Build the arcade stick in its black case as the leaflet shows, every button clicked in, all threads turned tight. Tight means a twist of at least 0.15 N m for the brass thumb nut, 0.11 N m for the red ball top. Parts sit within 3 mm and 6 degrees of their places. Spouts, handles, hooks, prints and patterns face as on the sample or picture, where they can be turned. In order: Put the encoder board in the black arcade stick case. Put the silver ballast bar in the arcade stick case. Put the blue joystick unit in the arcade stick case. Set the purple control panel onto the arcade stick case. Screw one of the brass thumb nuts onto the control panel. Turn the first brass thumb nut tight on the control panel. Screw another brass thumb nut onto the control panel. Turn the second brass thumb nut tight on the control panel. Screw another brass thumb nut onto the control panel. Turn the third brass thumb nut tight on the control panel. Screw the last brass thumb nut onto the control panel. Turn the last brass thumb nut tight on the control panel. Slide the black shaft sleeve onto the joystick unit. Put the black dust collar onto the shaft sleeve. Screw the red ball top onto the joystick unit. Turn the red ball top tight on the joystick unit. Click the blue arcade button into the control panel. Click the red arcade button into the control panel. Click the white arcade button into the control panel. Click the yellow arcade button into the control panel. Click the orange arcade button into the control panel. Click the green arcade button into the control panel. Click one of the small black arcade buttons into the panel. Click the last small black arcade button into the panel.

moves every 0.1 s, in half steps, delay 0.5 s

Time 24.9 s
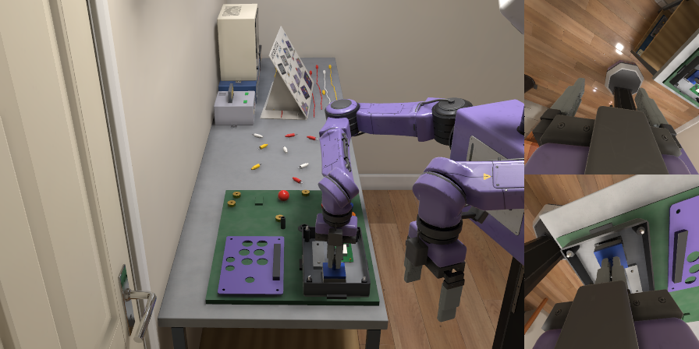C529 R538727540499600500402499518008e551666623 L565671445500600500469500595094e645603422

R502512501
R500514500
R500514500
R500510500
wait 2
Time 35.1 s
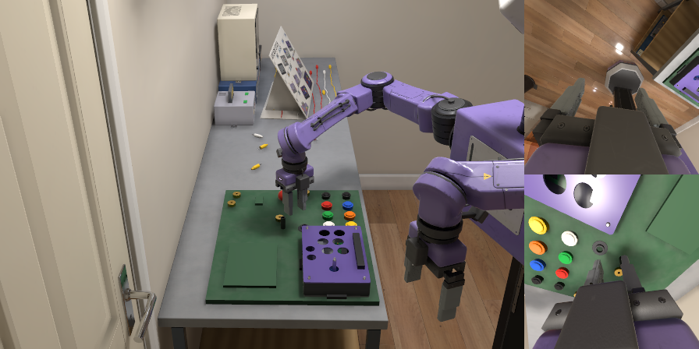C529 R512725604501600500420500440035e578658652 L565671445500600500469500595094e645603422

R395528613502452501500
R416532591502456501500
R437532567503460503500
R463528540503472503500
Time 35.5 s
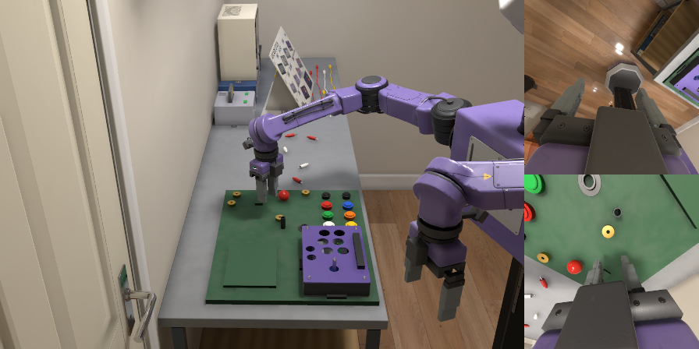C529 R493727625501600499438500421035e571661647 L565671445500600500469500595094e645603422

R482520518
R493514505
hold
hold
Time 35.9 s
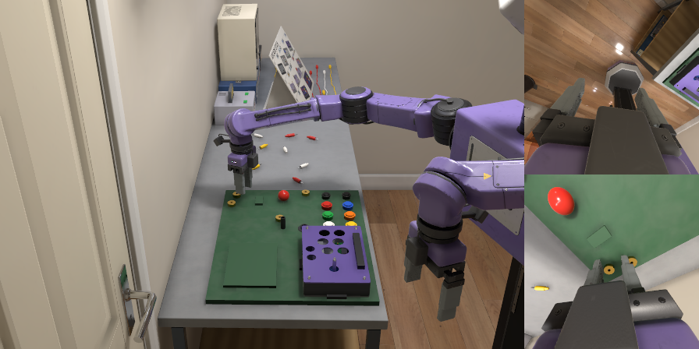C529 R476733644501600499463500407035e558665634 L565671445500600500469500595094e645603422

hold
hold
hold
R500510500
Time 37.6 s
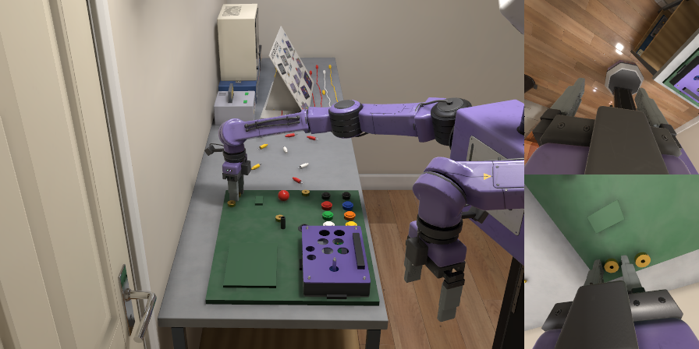C529 R474740646500600500470500405035e554668627 L565671445500600500469500595094e645603422

R500498500
R500486500499498502500
R501474496499494502500e510498519
R511464475500482500500e526490541
R522460447500466500500e540488555
R540460410500450500500
R553462377498440499500
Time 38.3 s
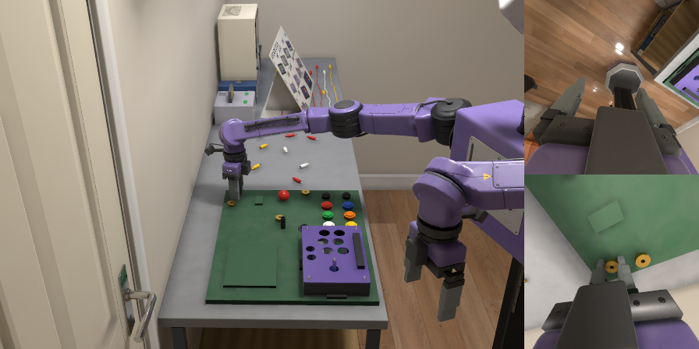C529 R474740646500600500470500405023e554668628 L565671445500600500469500595094e645603422

R565466353498434499500
R570470341498432499500
R573474336498434499500e514492517
R571476334500434497500e505500504
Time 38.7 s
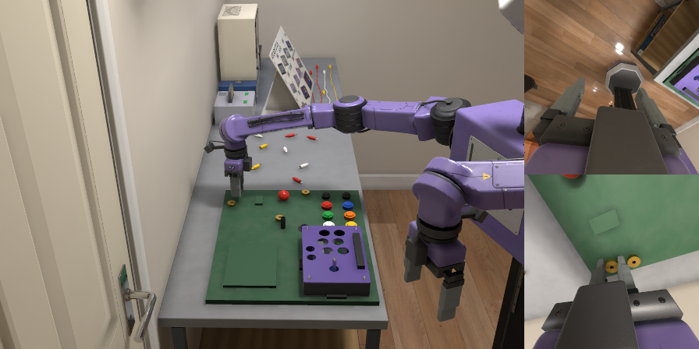C529 R477733637499600501489500401023e560666636 L565671445500600500469500595094e645603422

R572478333500436497500e494506492
R571480334500436497500
R572482333498436499500
R571484332498436499500
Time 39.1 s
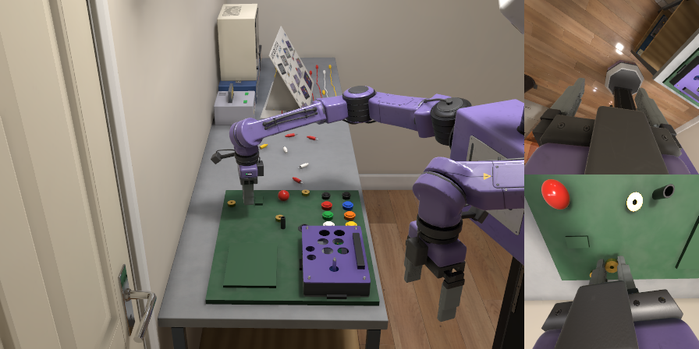C529 R486729615499600501521501402023e566663642 L565671445500600500469500595094e645603422

R571484332498434499500e456512449
R571486334498434499500e450516436
R570490336498434499500e449520427
R570492336500434500500e447518415
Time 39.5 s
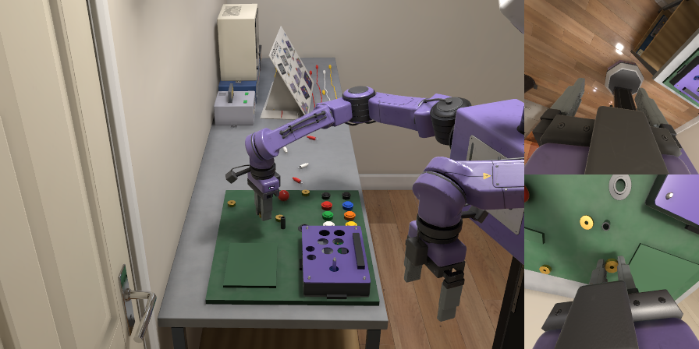C529 R497726589499600501554501416023e564664640 L565671445500600500469500595094e645603422

R567496342500434500500e449518406
R564500352500434500500e454518403
R553508380498440499500
R539516412498448499500
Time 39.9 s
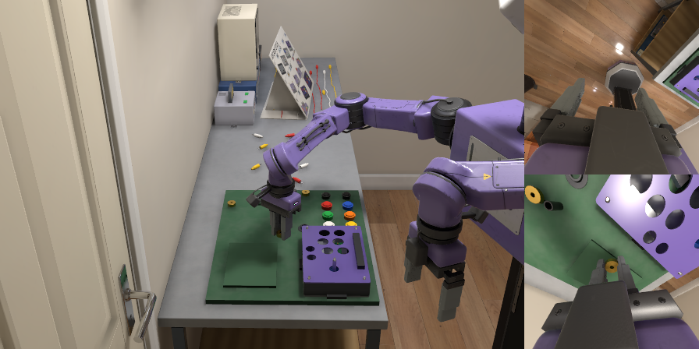C529 R509723562500600500580500440023e556666631 L565671445500600500469500595094e645603422

R523518449498466499500
R511516475499482502500
R504510493
R501506498
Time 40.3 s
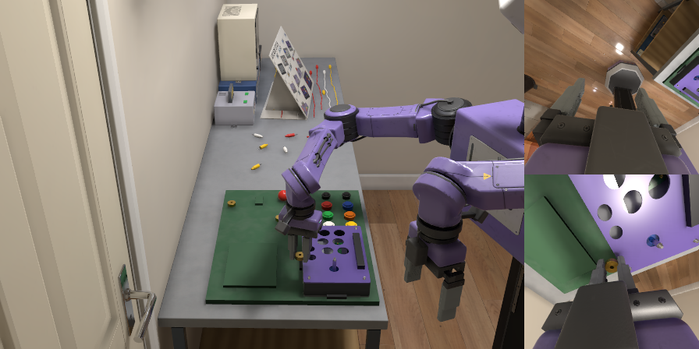C529 R519723538500600500596500473023e549669616 L565671444500600500469500595094e645603422

hold
hold
hold
hold
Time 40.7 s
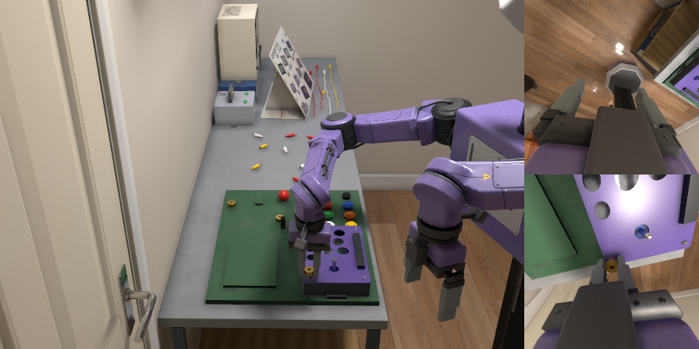C529 R522726531500600500599500488023e547671611 L565671445500600500469500595094e645603422

hold
R499502502
R499508502
R500512500
R500514500
hold
R500500500
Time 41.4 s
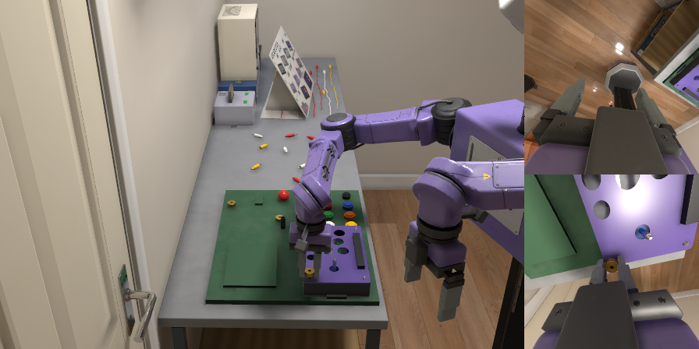C529 R522727532499600500599501488023e547671612 L565671445500600500469500595094e645603422

hold
hold
hold
hold
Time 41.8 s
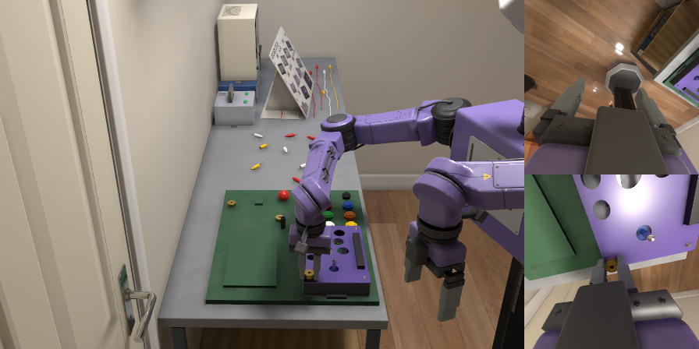C529 R522728532499600500599501488022e547672612 L565671445500600500469500595094e645603422

hold
R500500500500548500500
R500500500500598500500e497484503
R500500500500638500500
R500502500500654500500e496478502
R500502500500658500500
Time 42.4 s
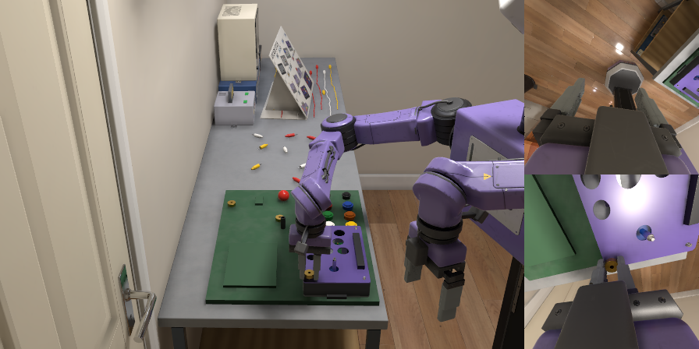C529 R522728532499600500599501488022e547672612 L565671445500600500469500595094e645603422

R500502500498660499500e496478499
R500502500498660499500
R501502498500660500500e497480500
R501502498500660500500
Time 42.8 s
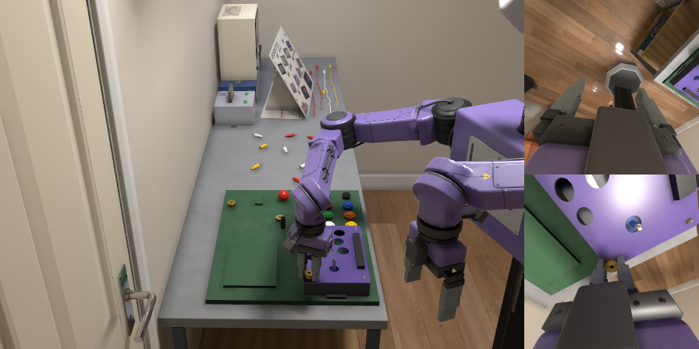C529 R522728532499600500580500441022e547668612 L565671445500600500469500595094e645603422

R501502498500662500500e497480497
R501502498500662500500
R501502498500662500500e497476497
R501502498500660500500
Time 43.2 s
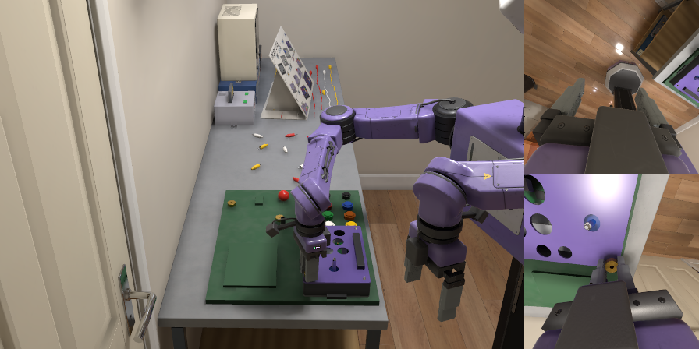C529 R521728532500600500505500400022e546664611 L565671445500600500469500595094e645603422

R501502498499660502500e498478499
R500502497499660502500
R500502497499662502500e497476497
R500502497497662500500
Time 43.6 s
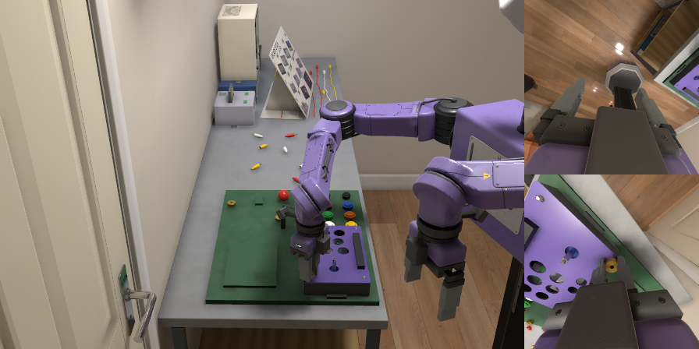C529 R522728532500600500425500434022e545660611 L565671445500600500469500595094e645603422

R498502499497662500500e500474497
R498502499499660502500
R498502499500660500500e500474494
R498502499500660500500
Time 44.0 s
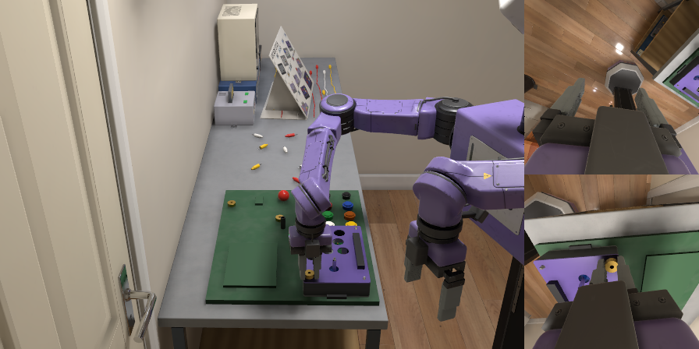C529 R522728532500600500401500516022e545656610 L565671445500600500469500595094e645603422

R498502499500662500500e499476492
R498502499499662502500
R498502499499654502500e501472490
R497502500499612502500
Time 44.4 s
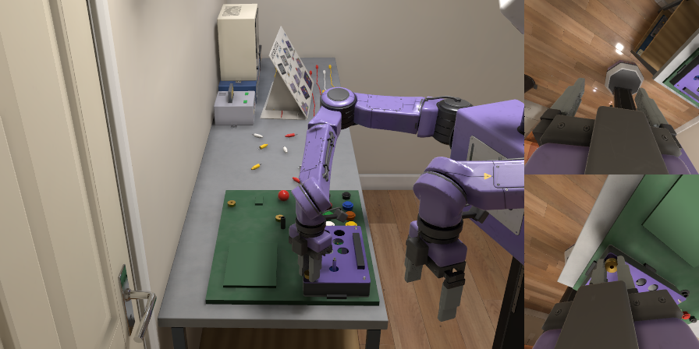C529 R522728532500600500451500587022e545651609 L565671445500600500469500595094e645603422

hold
hold
hold
hold
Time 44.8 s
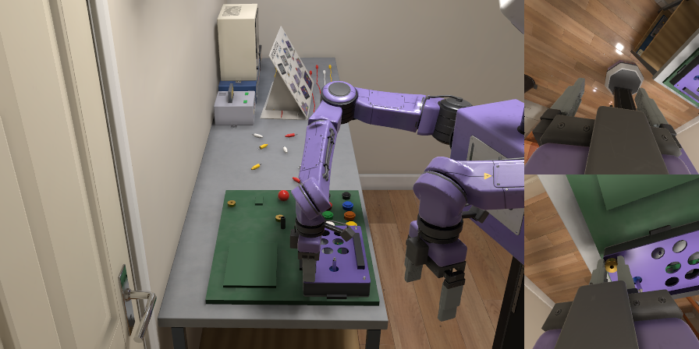C529 R522728532500600500537500593022e545646607 L565671445500600500469500595094e645603422

hold
R499502502500452500510
R500502500500404500500e499524510
R500502500500366500500
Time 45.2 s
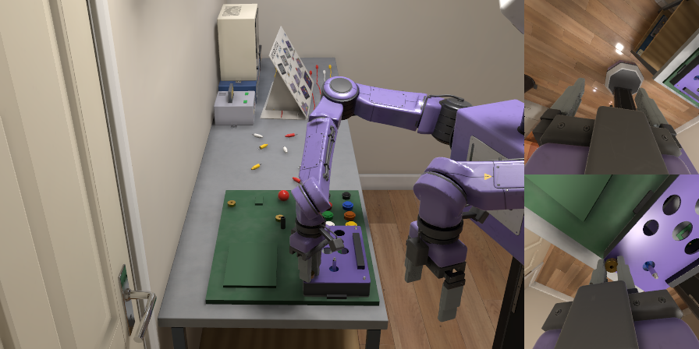C529 R522728532500600500569500573022e545645607 L565671445500600500469500595094e645603422

R498498499500352500500e500536513
R500498500500346500500
R500500500500344500500e501534511
R500500500500344500500
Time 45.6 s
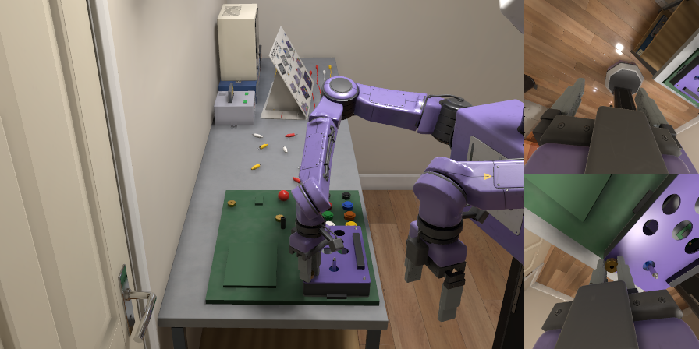C529 R522728532500600500560500580032e545646607 L565671445500600500469500595094e645603422

R500500500500344500500e501530508
R500500500500344500500
R500500500500344500500e502530504
R500500500500342500500
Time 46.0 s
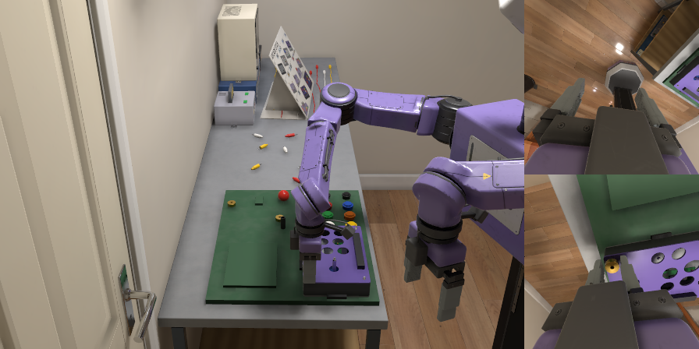C529 R522728532500600500484500599032e545651609 L565671445500600500469500595094e645603422

R500500500500342500500e503530508
R500500500500344500500
R500500500500344500500e503528505
R500500500500344500500
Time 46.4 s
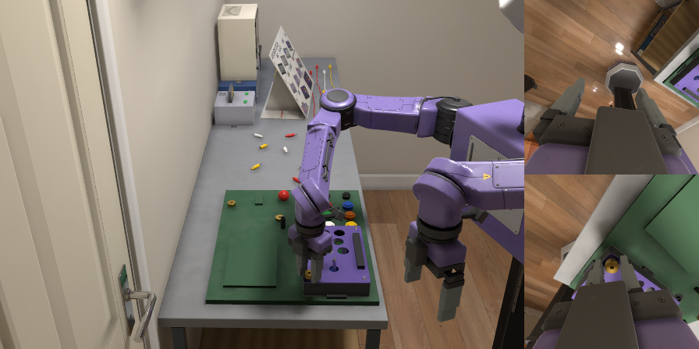C529 R522728532500600500414500551032e545655610 L565671445500600500469500595094e645603422

R500500500500344500500e505528507
R500500500500344500500
R500500500500344500500e505528504
R500500500499342502500
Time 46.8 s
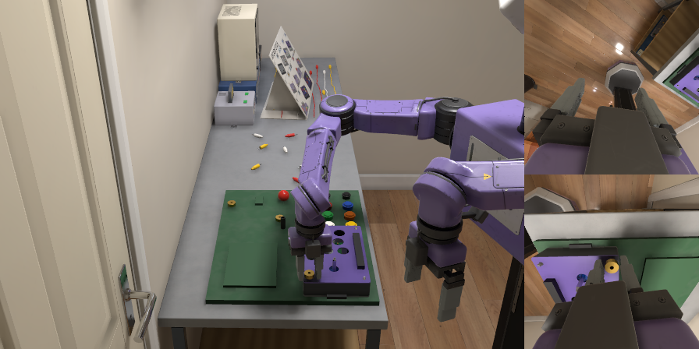C529 R522728532500600500406500467032e545660611 L565671445500600500469500595094e645603422

R500500500499342502500e504526501
R500500500500344500500e506528502
R500500500500352500500
R500500500500392500500
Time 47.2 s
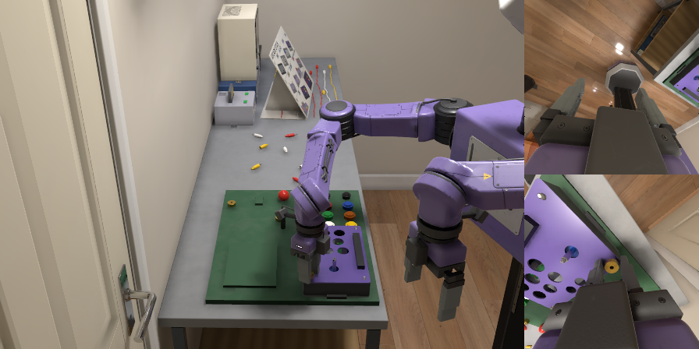C529 R522728532500600500464500407032e546664611 L565671445500600500469500595094e645603422

R500500500500438500500
hold
hold
hold
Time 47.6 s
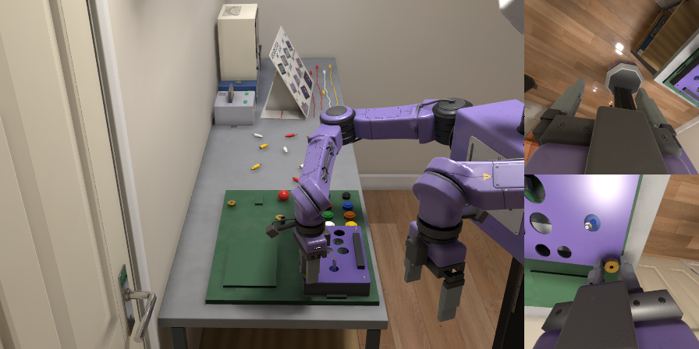C529 R522728532500600500548500412032e547668611 L565671445500600500469500595094e645603422

hold
hold
R500500500500546500468e498496499
R500500500500594500500
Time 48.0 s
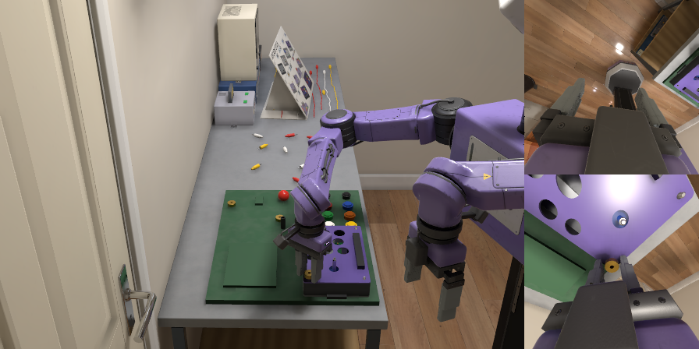C529 R521728532500600500576500436032e547668611 L565671445500600500469500595094e645603422

R500500500500630500500e497484500
R500500500500644500500
R500500500500648500500e497480500
R501500498500650500500
R501500498500650500500e497480500
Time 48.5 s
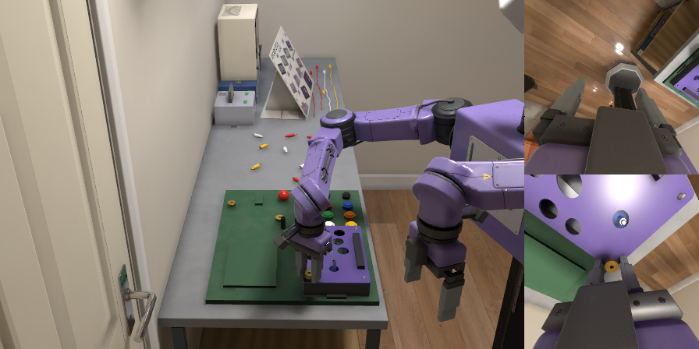C529 R521728532500600500569500428022e547668611 L565671445500600500469500595094e645603422

R501500498500650500500
R501500498500650500500e497480497
R501500498500650500500
R501500498500652500500e497478495
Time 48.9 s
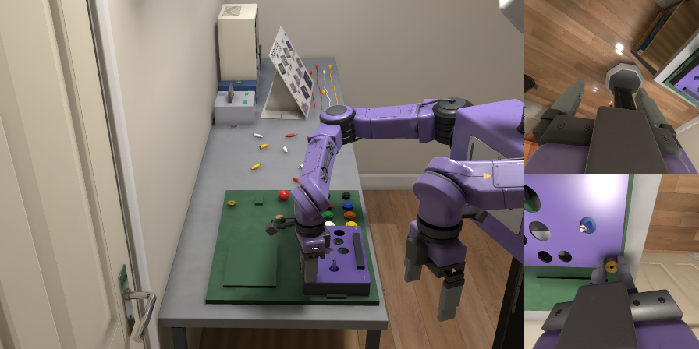C529 R521728532500600500498500400022e546664611 L565671445500600500469500595094e645603422

R501500498500652500500
R501500498500652500500e497478492
R500500497500650500500
R500500497500650500500e497478495
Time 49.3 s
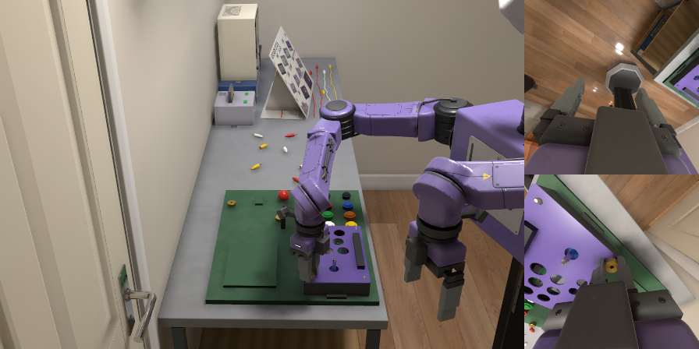C529 R522728532500600500424500435022e546660611 L565671445500600500469500595094e645603422

R500500497500650500500
R498500499500650500500e500476497
R498500499500652500500
R498500499500652500500e500476494
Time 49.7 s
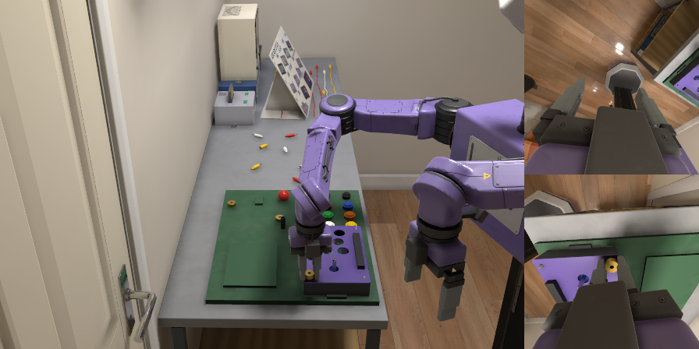C529 R522728532500600500401500513022e545656610 L565671445500600500469500595094e645603422

R498500499500652500500
R498500499500650500500e499472489
R498500499500650500500
R497500500500650500500e501470490
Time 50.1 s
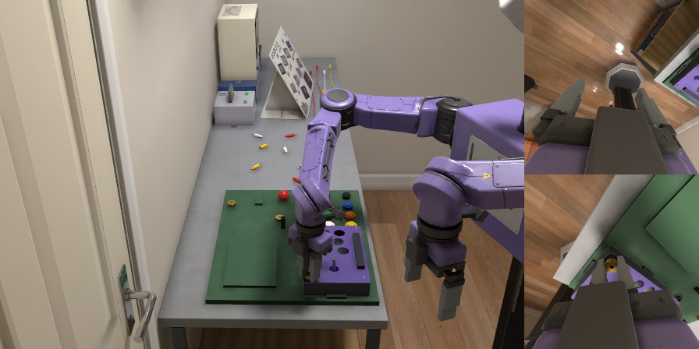C529 R522728532500600500443500582022e545652609 L565671445500600500469500595094e645603422

R497500500500644500500
R497500500500604500500
R499500502500560500500
hold
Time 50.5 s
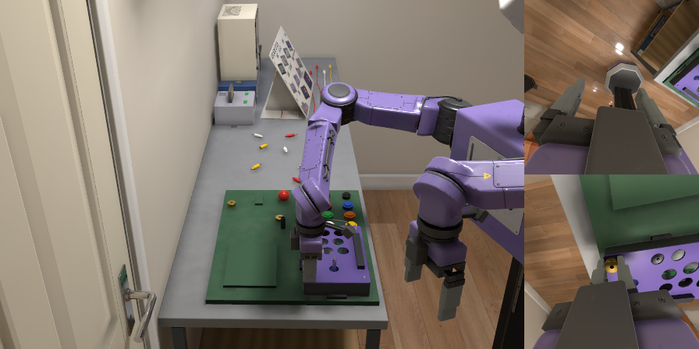C529 R522728532500600500523500597022e545647608 L565671445500600500469500595094e645603422

hold
hold
hold
hold
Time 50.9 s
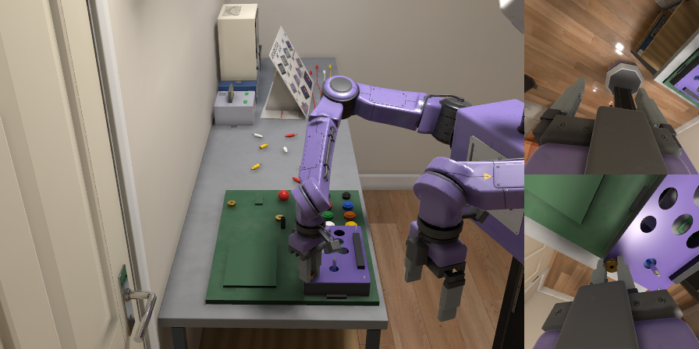C529 R522728531500600500581500559022e545643606 L565671445500600500469500595094e645603422

R499500502500452500510e499518507
R499500502500404500500
R500500500500366500500e498536511
R500500500500352500500
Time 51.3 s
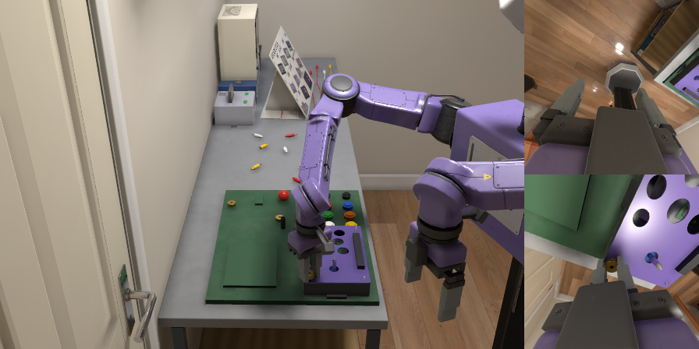C529 R522729531500600500585500553022e545643606 L565671444500600500469500595094e645603422

R500500500500348500500e500536513
R500500500500346500500
R500500500500346500500e501534511
R500500500500346500500
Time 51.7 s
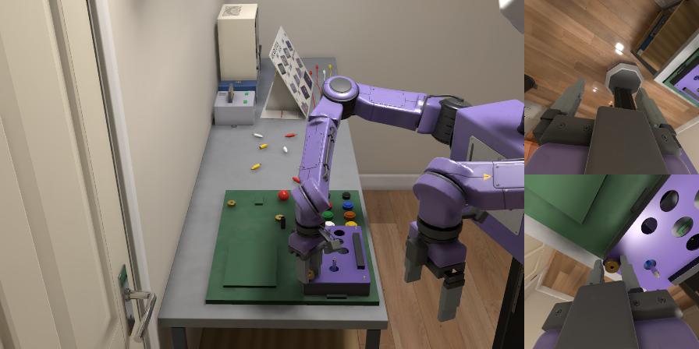C529 R522728532500600500558500582032e545645607 L565671445500600500469500595094e645603422

R500500500500346500500e501532508
R500500500500346500500
R500500500500346500500e502530504
R500500500500346500500
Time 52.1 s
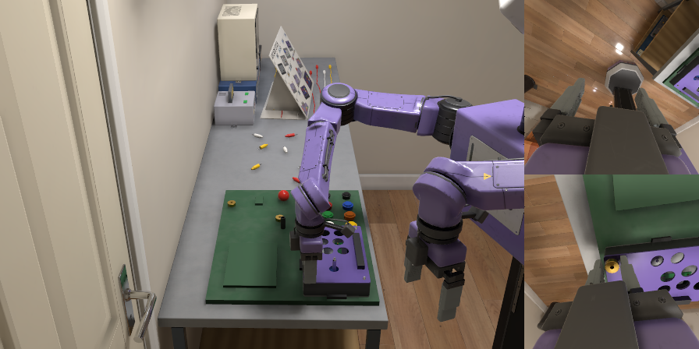C529 R522728532500600500477500597032e545651609 L565671445500600500469500595094e645603422

R500500500500346500500e503528508
R500500500500346500500
R500500500500346500500e503528505
R500500500500346500500
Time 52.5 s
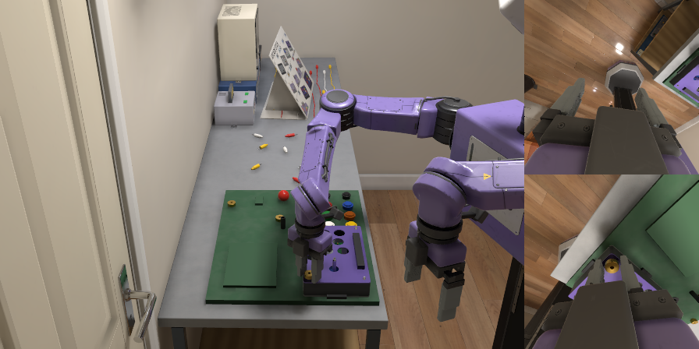C529 R522728532500600500411500546032e545655610 L565671445500600500469500595094e645603422

R500500500499346502500e503526503
R500500500499346502500e505528504
R502502501500346500500
R500500500500346500500e504528501
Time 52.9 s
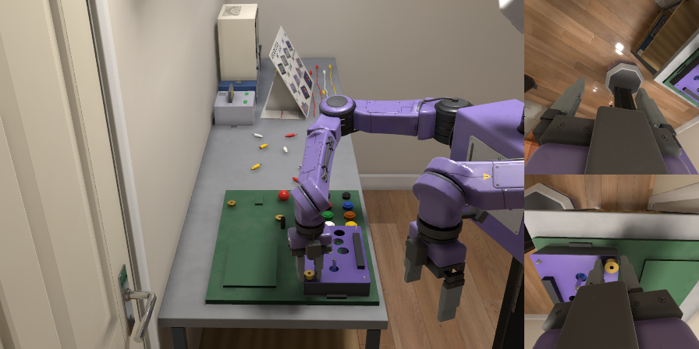C529 R522728531500600500407500463032e545659611 L565671445500600500469500595094e645603422

R500500500500346500500
R500500500500346500500e504526501
R500500500499346502500
R500500500499346502500e506526502
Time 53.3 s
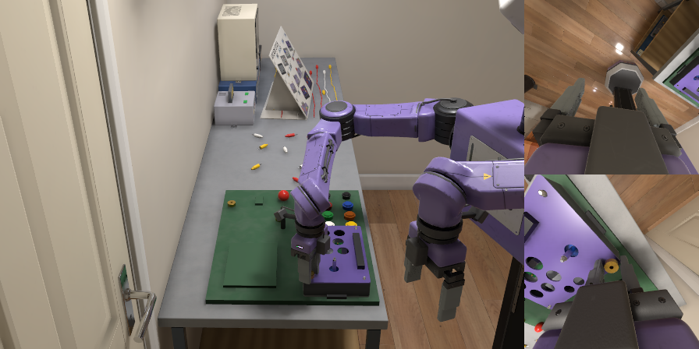C529 R522729532500600500467500406032e546664611 L565671445500600500469500595094e645603422

R500500500500346500500
R500500500500354500500e506526500
R500500500500392500500
hold
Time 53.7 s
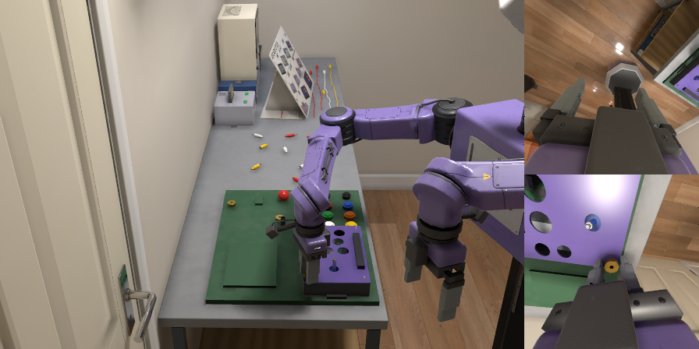C529 R522729532500600500549500413032e546667611 L565671445500600500469500595094e645603422

hold
R502500501500492500500
hold
hold
